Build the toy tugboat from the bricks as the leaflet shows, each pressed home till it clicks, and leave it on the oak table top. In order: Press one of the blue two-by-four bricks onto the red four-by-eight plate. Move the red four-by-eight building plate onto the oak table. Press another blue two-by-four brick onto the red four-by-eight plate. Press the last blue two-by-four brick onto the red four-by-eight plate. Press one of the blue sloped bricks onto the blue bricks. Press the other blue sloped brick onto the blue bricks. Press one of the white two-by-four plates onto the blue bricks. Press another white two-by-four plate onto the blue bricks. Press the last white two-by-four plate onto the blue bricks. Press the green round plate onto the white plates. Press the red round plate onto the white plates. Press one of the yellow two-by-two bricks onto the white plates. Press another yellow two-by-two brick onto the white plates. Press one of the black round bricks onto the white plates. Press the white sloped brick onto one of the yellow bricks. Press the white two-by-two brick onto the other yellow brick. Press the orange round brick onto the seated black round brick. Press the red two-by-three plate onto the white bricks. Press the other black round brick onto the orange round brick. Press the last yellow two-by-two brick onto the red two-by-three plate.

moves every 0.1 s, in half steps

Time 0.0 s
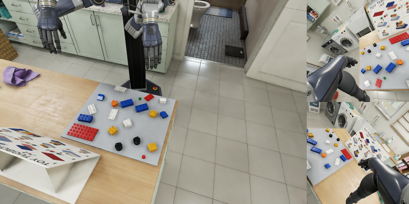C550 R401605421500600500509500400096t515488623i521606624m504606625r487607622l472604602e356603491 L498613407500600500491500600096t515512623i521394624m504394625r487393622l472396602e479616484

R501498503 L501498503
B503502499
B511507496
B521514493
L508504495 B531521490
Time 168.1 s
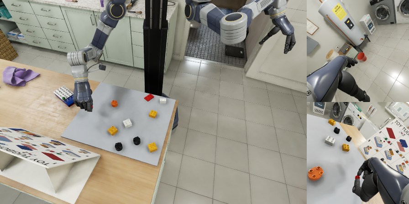C550 R427666379501600493518493402003t517533606i518559608m506543569r490541561l479540555e414652476 L652613436500600500424500565096t515512623i521394624m504394625r487393622l472396602e580578408

R418502569502506501500
R418500569502506501500
R418500567502506501500
R424500563
R430498559500504500500e513506522
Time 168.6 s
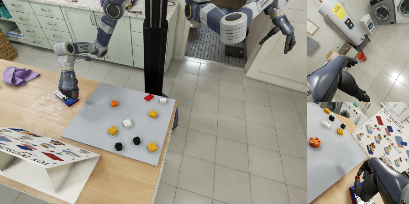C550 R404666397500600493513493401003t517533606i518559608m506543569r490541561l479540555e418654489 L652613436500600500424500565096t515512623i521394624m504394625r487393622l472396602e579578408

R445502548500504500500e522512504
R461508534e524514494
R479508520502502501500e516508493
hold
R499500502
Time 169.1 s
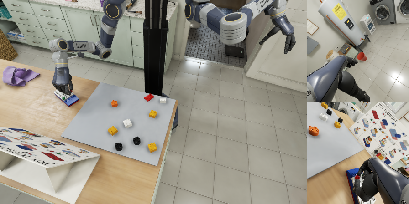C550 R395667404500600494511494401003t517533606i518559608m506543569r490541561l479540555e423657490 L652613436500600500424500565096t515512623i521394624m504394625r487393622l472396602e579578408

hold
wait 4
R502500501
hold
hold
R499502502
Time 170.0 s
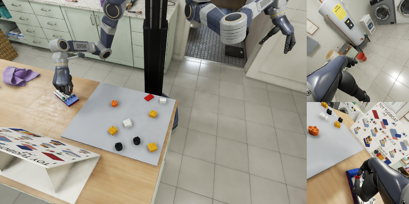C550 R395668404500600494510494401003t517533606i518559608m506543569r490541561l479540555e423657490 L652613436500600500424500565096t515512623i521394624m504394625r487393622l472396602e579578408

R499504502e507504492
R499504502e513506488
R499504502e511504489
R499506502
R499506502
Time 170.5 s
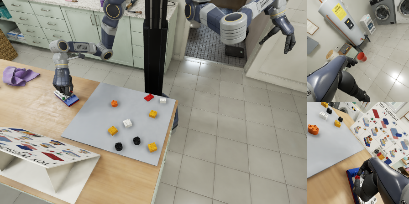C550 R395669404500600494510494401003t517533606i518559608m506543569r490541561l479540555e425658488 L652613436500600500424500565096t515512623i521394624m504394625r487393622l472396602e579578408

R499504502
R499504502
hold
R501504503
hold
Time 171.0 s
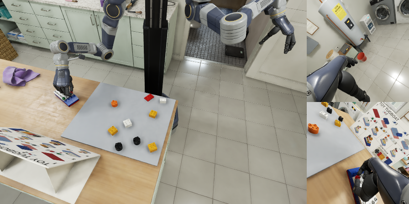C550 R395670404500600494510494401003t517534605i518560608m506543569r490541561l479540555e426658488 L652613436500600500424500565096t515512623i521394624m504394625r487393622l472396602e579578408

R501504503
hold
R499504502
hold
hold
